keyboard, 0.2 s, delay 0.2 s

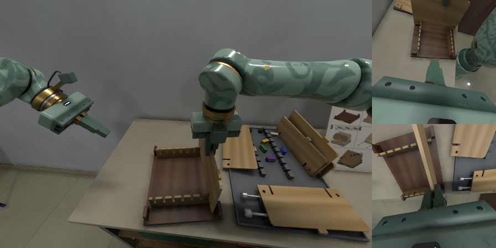R 69 292 239, -1 100 -1, 100 1 6, 6. L -239 256 277, 70 71 -7, -9 0 -100, 0. Base. Head 0 39. Camera 1261, 0 63 78, 100 0 0

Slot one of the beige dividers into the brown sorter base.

R> f5 x6
